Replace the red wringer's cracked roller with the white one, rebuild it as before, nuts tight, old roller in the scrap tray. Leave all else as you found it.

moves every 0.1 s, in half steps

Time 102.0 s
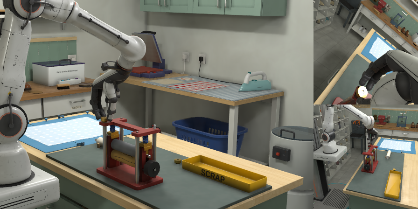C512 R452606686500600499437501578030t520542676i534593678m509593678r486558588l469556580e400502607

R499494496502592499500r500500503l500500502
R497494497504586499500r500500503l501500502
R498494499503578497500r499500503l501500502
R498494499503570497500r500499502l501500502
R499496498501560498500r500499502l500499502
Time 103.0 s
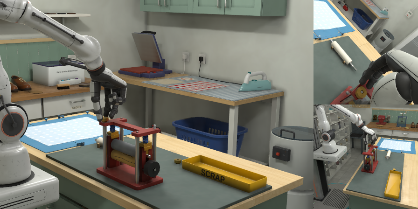C512 R451605686499600500550500587037t521537676i534595678m509596678r486557594l470556585e374502585

R500498500499532498500
R498498501499534498500
R498498501500534500500
R500500500500536500500
R499500498500538500500
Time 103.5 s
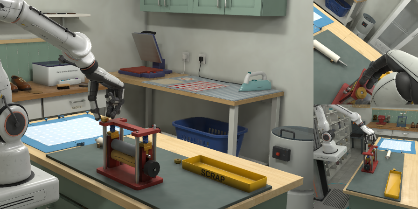C512 R451605686499600501575500566037t521537676i534595678m509596678r486557594l470556585e375502582

R498500501498542501500
R498500501498548501500
R500500500498558499500
R502500499498570499500
R501502502498584501500
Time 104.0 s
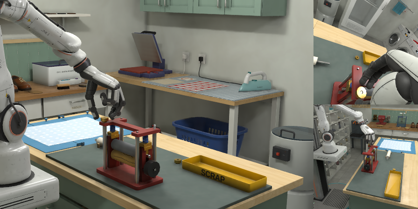C512 R451605686500600501598500521037t521537676i534595678m509596678r486557594l470556585e381501587

R501502502499592502500
R500502500499602502500
R500504500497606503500
R498504501497606503500
R498504501497606503500
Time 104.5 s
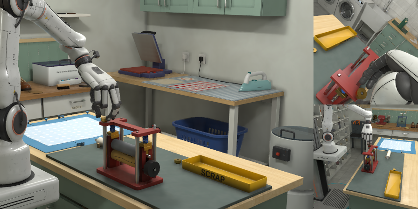C512 R452605686501600502575500434037t521537676i534595678m509596678r486557594l470556585e392502613

R499504498497608505500
R499504498498606507500
R501504498499606504500
R499504498501608504500
R499502498501606504500
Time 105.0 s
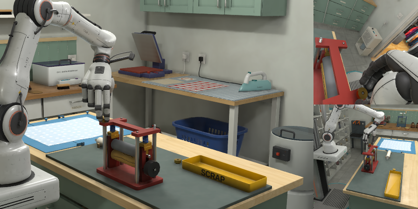C512 R452605686502600500485501401037t521537676i534595678m509596678r486557594l470556585e405510633

R499500498502606506500
R501502498504606505500
R501500498503594503500
R499498498503574503500
R498498499503548503500
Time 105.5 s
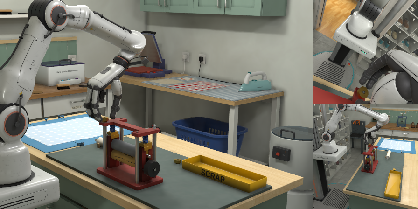C512 R452606686501600499413500450037t521537676i534595678m509596678r486557594l470556585e415513632

R498498499505522503500
hold
hold
hold
hold
Rt500504501i500494500m500494500
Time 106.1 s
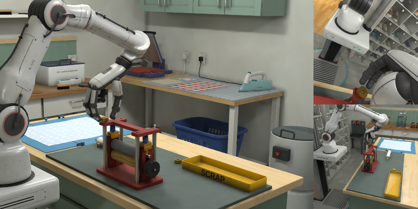C512 R452606687500600500409500459037t521537676i534595678m509596678r486557594l470556585e416512630

Rt500510501i500488500m500489500
Rt500511500i500488500m500488500
Rt500506500i500499500m500495500
R501498498t501504499i499496499m500499499
Rt501510497i499493498m500496498r500501497l501500497
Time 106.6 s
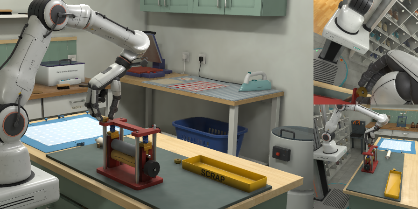C512 R452606687500600501409500459022t521545677i534588679m509588679r486557594l470556585e416512630

Rt501513496i499491497m500494497r500500496l501501496
Rr500500496
R499498498500494500500t502514496i498490497m499493497r500500496l501501496
R499498496500482500500t502515496m499492497r500500496
R499498496500466500500t502516495i498489497r500500496l500501497
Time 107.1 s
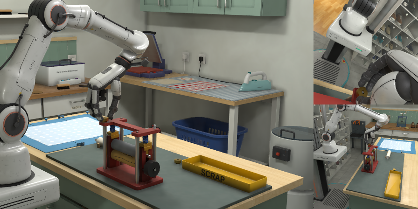C512 R452606687500600501413500450020t521546677i534587679m509586678r486557587l470557578e415512631

R499498496500448500500r500501496l500501497
R497500497499428498500t501514496i498490497m500494497r500501496l500501497
R497500497499410498500t502516495r499501496l500501497
R497498497499396498500r499501497l500501497
R498498499498392499500r499501497l500501497
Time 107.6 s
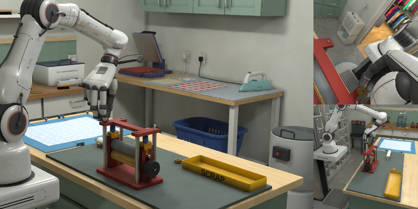C512 R452606687499600501475501403020t522545677i534587679m509585677r486558581l469559574e409511634

R498498499499394496500t501517495r500502498
R499498496499394496500
R499498496499392498500
R499498496499392498500r499502499
R499498496501394498500
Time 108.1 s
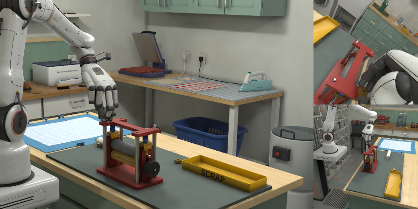C512 R452606686499600500569500427020t522545676i534587679m509586677r486560579l469559572e395504620

R499498496501394498500
R499498496501394498500
R499498496504398499500
R499496496504404499500
R499496496504418499500
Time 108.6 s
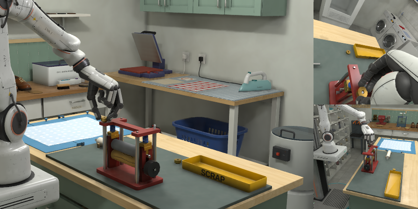C512 R451606686500600499599501514020t522546676i534587679m509586677r485561579l469559572e384501592

R499496496504424499500
R499496496504436499500
R499496496504446499500
R501496498504456501500t500515496i498489497
R501496498504462501500
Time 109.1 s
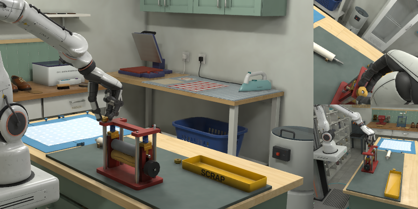C512 R451606686500600499578501563020t521546676i534588679m509586677r485561579l469559572e377502582

R501496498502466501500
R501496498502466501500
R501496498502468501500
R501496498502468501500
R501496498502468501500
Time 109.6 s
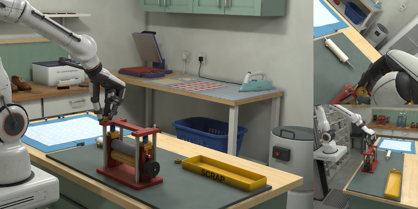C512 R451606686500600499553501585020t521546676i534588679m509586677r485561579l469559572e375502584

R503496497502466501500
R503496497502466501500
R501496498502462501500
R501496498502454501500
R504496499502448501500
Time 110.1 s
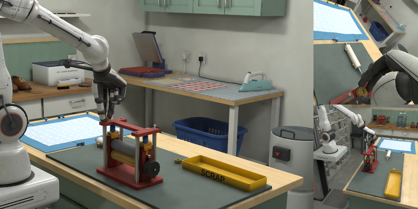C512 R451606686501600500517500599020t521546676i534588679m509587678r485561579l469559572e378501590

R504498499501442502500
R504498499501436502500
R504498499501426504500
R502498499501416502500
R502498499499406502500
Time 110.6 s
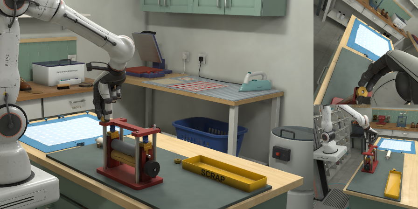C512 R451606686502600501448500586020t521546676i534588679m509587678r485561579l469559572e393501602

R502498499499400502500
R502500499499406504500
R500500500497424505500
R500500500497448503500
hold
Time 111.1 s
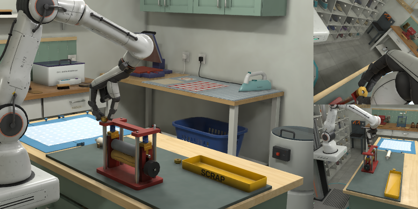C512 R452606686501600501406500533020t521546677i534588679m509586677r485561579l469559572e410506617

R499500498499496502500
hold
hold
R499498498498506501500t500508498i499493498m500497499
R499498496500510500500t500501500i500499500m500499500
